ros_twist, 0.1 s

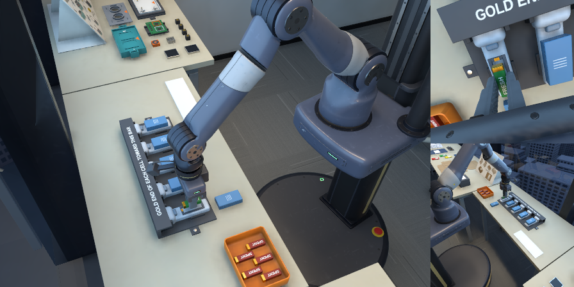R 567 -23 57, -1 0 -100, -21 -98 0, 15. Base. Camera 863 532 933, -38 -57 -73, -83 55 0

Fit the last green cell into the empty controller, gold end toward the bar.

twist: {linear: {x: 0.001, y: 0.005, z: -0.025}, angular: {x: 0.00, y: 0.00, z: 0.00}}
gripper: {position: 0.010}
cmd_vel: {linear: {x: 0.000, y: 0.000}, angular: {z: 0.00}}
